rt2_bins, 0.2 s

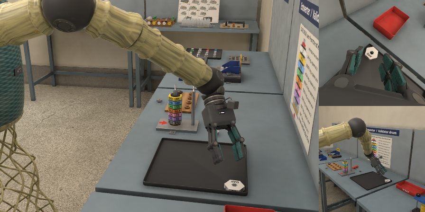R 922 -312 82, 23 -63 -74, -94 -35 0, 54. Base. Camera 799 -1257 591, -7 93 -36, 100 7 -1

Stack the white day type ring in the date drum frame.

0 134 106 119 128 129 127 132 128 128 128
